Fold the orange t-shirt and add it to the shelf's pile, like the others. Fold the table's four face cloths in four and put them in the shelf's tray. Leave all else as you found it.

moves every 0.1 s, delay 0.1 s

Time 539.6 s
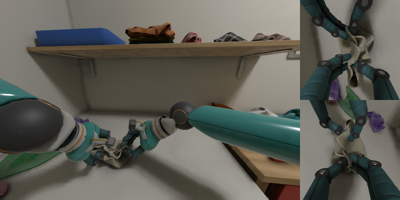C517 R478566320427564523490457590000t500491646i512506648m488505647e581524262 L462563318508575566488567426000t500512644i512495646m488495646e395478276 E503517

R499506489502496498500 L500509486502500500500
R499506488502496498500 L499509485502500500500
R500506488502496498500 L499509485502499499500
R500505489502496498500 L499508486502499499500
R499504490502496498500 L499507487502499500500
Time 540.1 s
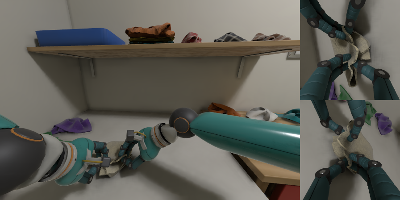C517 R478569314427566520482453587000t500491646i512506648m488505647e583525261 L462568311508572569489569429000t500512644i512495646m488495646e394486275 E503517

R499503492501497499500 L500505490502499500500e502507500
R499502494501498499500 L500504493
R500501496 L500502496
hold
hold
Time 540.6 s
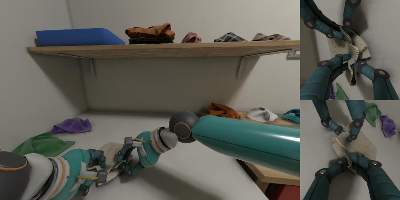C517 R477570311428567519478452585000t500491646i512506648m488505647e583525260 L462570307507571570490570430000t500512644i512495646m488495646e395488274 E503517

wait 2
Lt500494498i500504497m500505498
Lt500501500i500496499m500496500
Lt500508501i500486500m500487500
Lt500511502i500484501m500484501
Lt500511502i500486501m500486501
Lt500506501i500493501m500492501
Lt500502500m500497500
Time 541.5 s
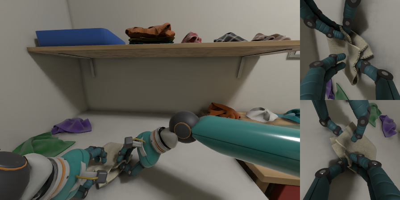C517 R477570311428567519478452585000t500491646i512506648m488505647e583525260 L462570307507571570490570430026t500523646i512479647m488479647e395488274 E503517

hold
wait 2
L499499496
L499498492
L498498488
L496497486
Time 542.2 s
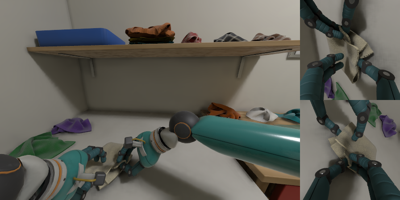C517 R477570311428567519478452585000t500491646i512506648m488505647e583525260 L461569305507571570490571430028t500523645i512478647m488478647e394489273 E503517

L495496486
L495494488500501500500
L495494492
L495493496499501500500e494490498
L494492500498501499500e492485498
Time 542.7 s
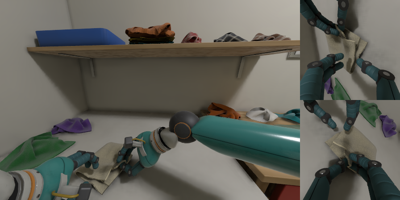C517 R477570311428567519478452585000t500491646i512506648m488505647e583525260 L458567299508571570489570430028t500523645i512478647m488478647e390487271 E503517

L493492501497501499500
L492492501496501499500
L492490501497502499500
L492489501497502499500
L491489502497501499500
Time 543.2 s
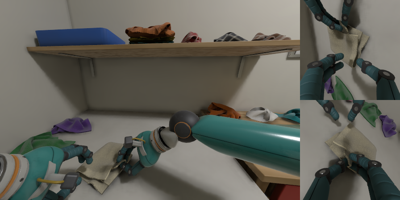C517 R476568315428567519478452585000t500491646i512506648m488505647e583523264 L454560303511575566488566426028t500523645i512478647m488478647e383476271 E503517

L491488502497501498500
L490488502497502498500
L489487503496502499500
L489486504496501499500
L488485505497501499500
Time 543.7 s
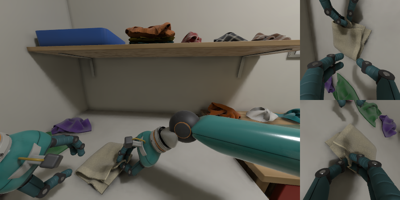C517 R476568315428567519478452585000t500491646i512506648m488505647e583523264 L448553304515578560488562422028t500523645i512478647m488478647e377465264 E503517

L488485505497501499500e491478484
L488486505497501499500e492479485
L489486505497501499500
L491490504
L493491504499501500500
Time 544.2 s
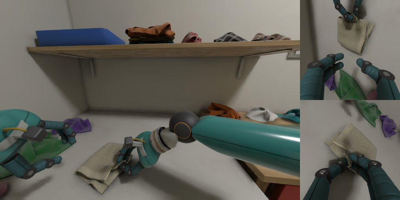C517 R477570311428567519478452585000t500491646i512506648m488505647e583525260 L443547303517581556487558419028t500523645i512478647m488478647e373457252 E503517

L496496502
hold
hold
hold
L502502498i500501500
L505504495501500500500t500496499i500504499m500504499
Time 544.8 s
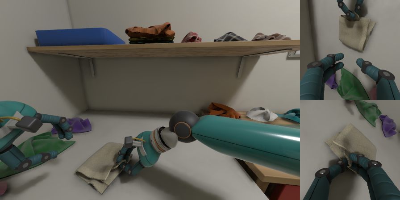C517 R476568315428567519478452585000t500491646i512506648m488505647e583523264 L440544307517582555487557419028t500523645i512478647m488478647e372454255 E503517

L508506493503499500500t500498500i500502500m500502500
L509508491503498500500t500495499i500505499m500504499
L511511490503499501500t500501500i500501500m500499500
L511512490503499501500t500500501i500499500m500500501
L512512491504498500500t500501501m500499501e511516517
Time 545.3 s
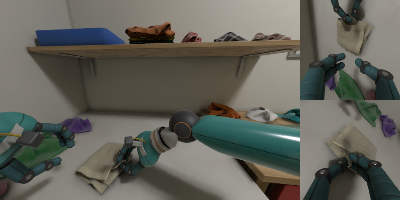C517 R476568315428567519478452585000t500491646i512506648m488505647e583523264 L445548303516579559487561422022t500520645i512482646m488480646e374462261 E503517

L512512492504498501500e518510524
L512512494504499501500e519511523
L511513495503499501500e515517518
L510513497503499501500e514520515
L511513498503499501500
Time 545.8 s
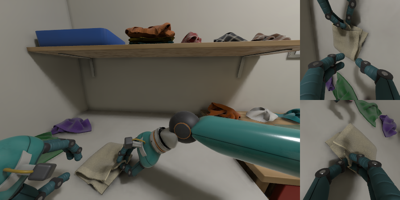C517 R477570311428567519478452585000t500491646i512506648m488505647e583525260 L452557295513575565489566426024t500521646i512480647m488480647e384472267 E503517

L511513498502499500500
L511514499502499500500
L511515500502499501500
L511515499502499501500
L510513499502499500500
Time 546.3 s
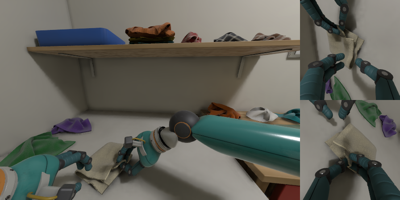C517 R476568315428567519478452585000t500491646i512506648m488505647e583523264 L458562299511572568490569428024t500521646i512480647m488480647e391482277 E503517

L509513499502499500500e513515507
L507511500
L505508500
hold
hold
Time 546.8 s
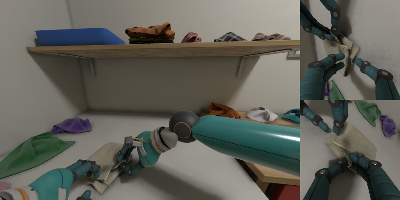C517 R476568315428567519478452585000t500491646i512506648m488505647e583523264 L462568299510571570491570430024t500521646i512480647m488480647e395488279 E503517

L500500500
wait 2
L500500501
L501500503
L501500505
L501500506501500501500
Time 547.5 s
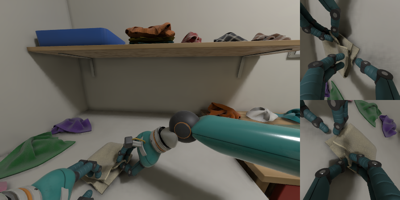C517 R476568315428567519478452585000t500491646i512506648m488505647e583523264 L462568300510571570491570430024t500521646i512480647m488480647e396487279 E503517

L500500506
L501501506500500500500
L501501506
L500500506
L500500505
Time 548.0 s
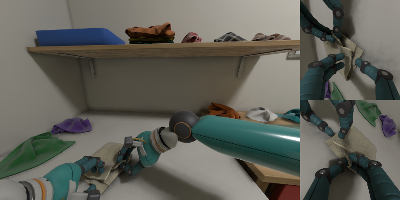C517 R476568315428567519478452585000t500491646i512506648m488505647e583523264 L462568303510571570490571430024t500521646i512480647m488480647e396487280 E503517

L501500505
L501501506
L501501506
L501500506
L501500505e504497503
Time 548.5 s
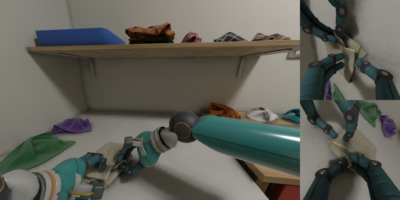C517 R476568315428567519478452585000t500491646i512506648m488505647e583523264 L463569306510571570490571430024t500521646i512480647m488480647e396486280 E503517

L500500505
L500500505
L500500503
hold
hold
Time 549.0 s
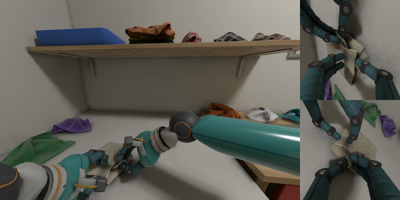C517 R476568315428567519478452585000t500491646i512506648m488505647e583523264 L463569308510571570490571430024t500521646i512480647m488480647e397485281 E503517

hold
L500500498
L500500496
L501499493
L501498490
L501498489
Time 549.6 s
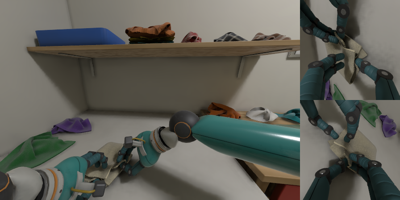C517 R476568315428567519478452585000t500491646i512506648m488505647e583523264 L463568305510571570490571430024t500521646i512480647m488480647e397486280 E503517

L500499489
L500500491
L500500494
hold
hold
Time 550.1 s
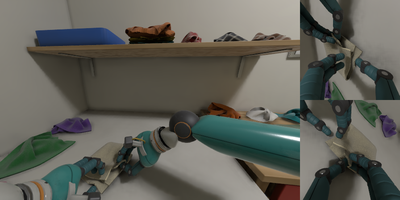C517 R476568315428567519478452585000t500491646i512506648m488505647e583523264 L463568301510571570490571430024t500521646i512480647m488480647e397488280 E503517

hold
L502499501501499500500
L504498501e506498504
L504498503e505496504
L502498505
L501501506
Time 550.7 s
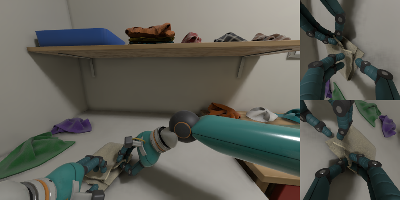C517 R477570311428567519478452585000t500491646i512506648m488505647e583525260 L465569298509570571491571430024t500521646i512480647m488480647e399489277 E503517

L501500509
L501501510
L500501510
L500501508
L501501506
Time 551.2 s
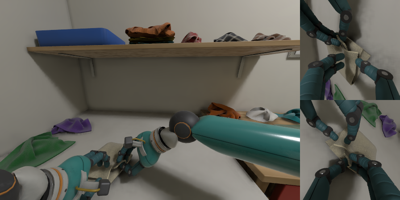C517 R477570311428567519478452585000t500491646i512506648m488505647e583525260 L466570303509570571491571430024t500521646i512480647m488480647e399488277 E503517

L501501504
hold
hold
hold
L499500498
R500498499 L499499496
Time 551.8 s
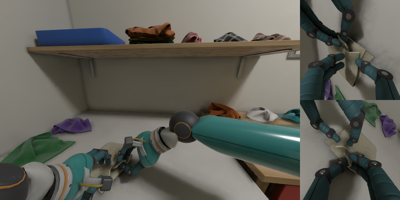C517 R477570311428567519478452585000t500491646i512506648m488505647e583525260 L466570304509570571491571431024t500521646i512480647m488480647e399488277 E503517

R500497499 L499499493499500500500
R500496499 L500499491
R499495498 L500499491e501500501
R499495498 L499499491
R500496499 L499499491
